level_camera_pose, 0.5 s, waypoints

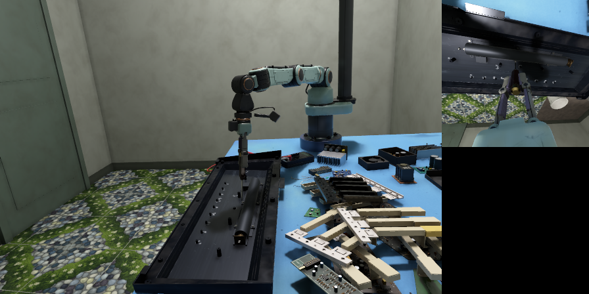R 35 262 757, -8 99 -11, 22 -9 -97, 14. Camera 391, -3 28 96, 100 10 0
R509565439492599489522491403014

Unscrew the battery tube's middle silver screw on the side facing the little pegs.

R508565439492599489409488461000
